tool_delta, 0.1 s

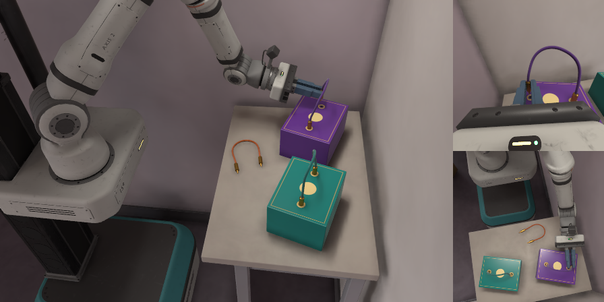R 206 653 858, 94 20 -27, -28 1 -96, 9. Camera 1498, -4 71 71, 100 6 0

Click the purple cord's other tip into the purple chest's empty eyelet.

R496501502500497500491
